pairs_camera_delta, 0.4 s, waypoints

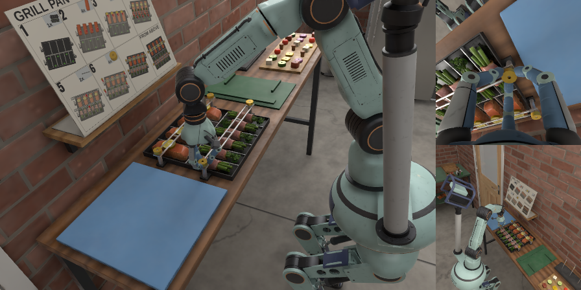R -44 47 956, 10 78 62, -99 13 0, 20, tips 0 -17 146, 17 10 146, -15 9 146. Base. Camera 692, -10 -78 -62

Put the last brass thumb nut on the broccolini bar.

position x=+1 y=+0 z=-2 rotation rx=+5.2 ry=+42.4 rz=+34.1 grip=-15 thumb thumb_x=+1 thumb_y=+15 thumb_z=-7 index index_x=-22 index_y=-11 index_z=-12 middle middle_x=+19 middle_y=-10 middle_z=-11 | base forward=+0 left=+0 turn_left=+0.0
